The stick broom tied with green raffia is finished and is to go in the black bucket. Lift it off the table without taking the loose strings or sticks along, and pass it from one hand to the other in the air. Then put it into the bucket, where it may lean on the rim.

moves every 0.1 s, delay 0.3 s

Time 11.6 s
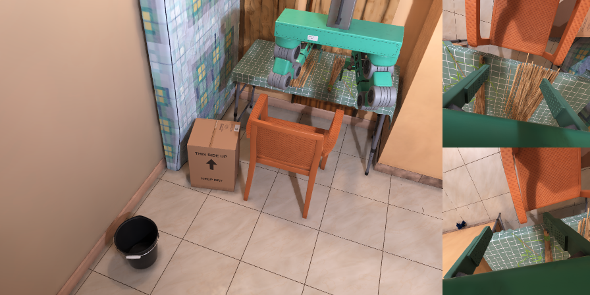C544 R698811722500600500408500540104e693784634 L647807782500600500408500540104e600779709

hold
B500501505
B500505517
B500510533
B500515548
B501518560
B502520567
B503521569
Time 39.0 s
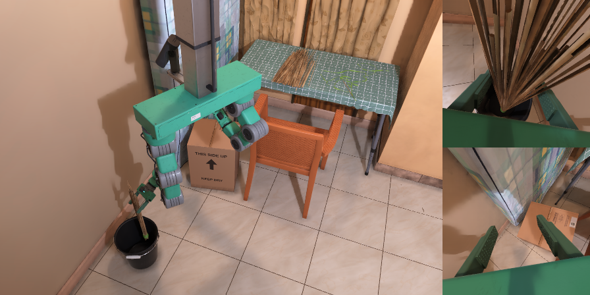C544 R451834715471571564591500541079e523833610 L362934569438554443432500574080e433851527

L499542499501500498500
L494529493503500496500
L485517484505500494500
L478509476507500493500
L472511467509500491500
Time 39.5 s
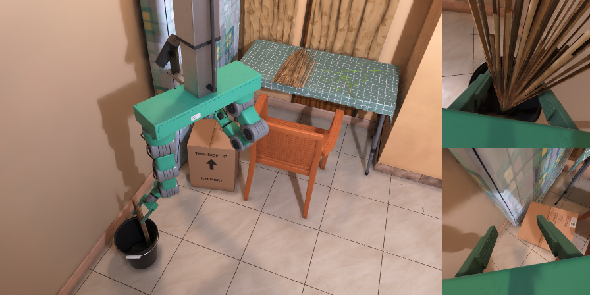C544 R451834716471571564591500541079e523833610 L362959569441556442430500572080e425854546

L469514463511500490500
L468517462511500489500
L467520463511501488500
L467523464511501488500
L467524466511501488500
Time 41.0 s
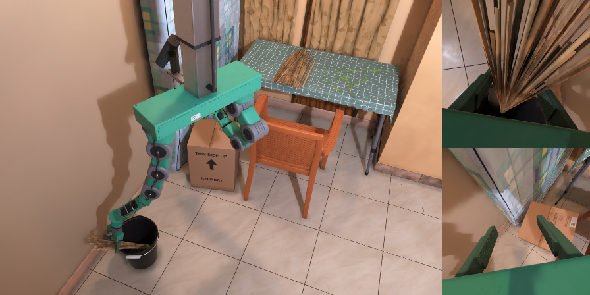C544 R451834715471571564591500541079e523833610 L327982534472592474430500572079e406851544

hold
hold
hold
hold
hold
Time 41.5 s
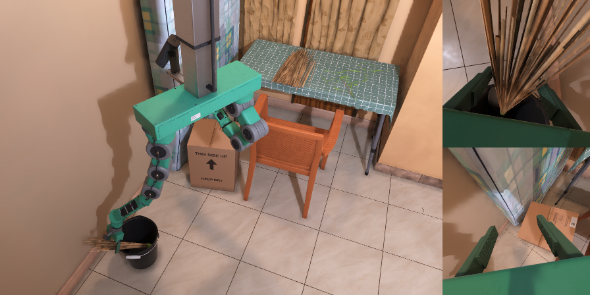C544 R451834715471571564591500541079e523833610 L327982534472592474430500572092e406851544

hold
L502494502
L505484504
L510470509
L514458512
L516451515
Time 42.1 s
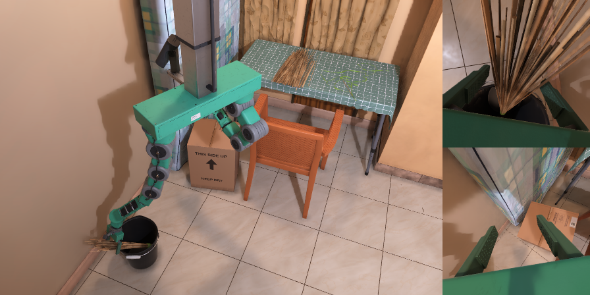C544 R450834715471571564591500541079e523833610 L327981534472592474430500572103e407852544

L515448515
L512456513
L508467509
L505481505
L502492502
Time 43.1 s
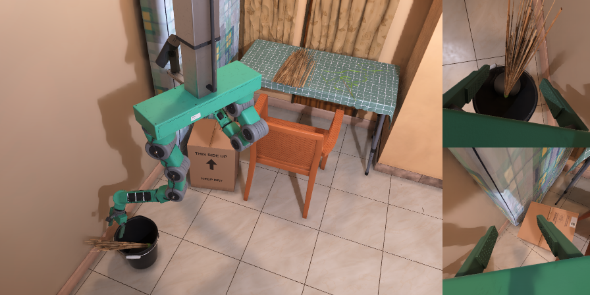C544 R451834715471571564591500541079e523833610 L336951543472592474430500572103e437851539

hold
hold
hold
hold
hold
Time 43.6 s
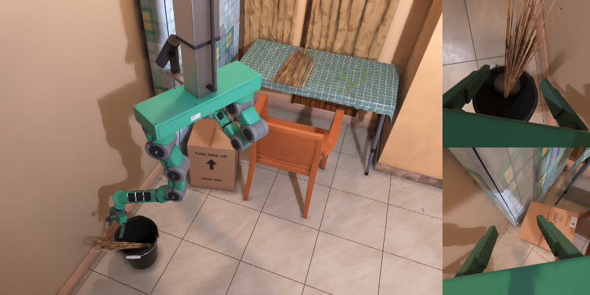C544 R451834715471571564591500541079e523833610 L336951543472592474430500572103e437851540

hold
hold
hold
hold
hold
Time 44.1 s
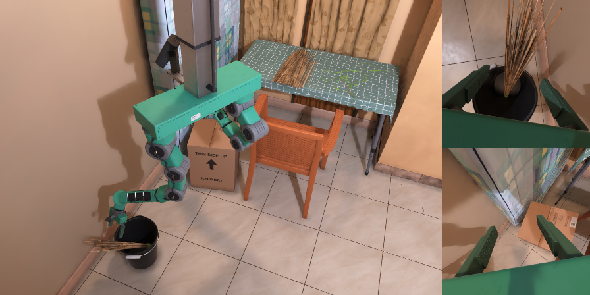C544 R451834715471571564591500541079e523833610 L336951543472592474430500572103e437851540

done
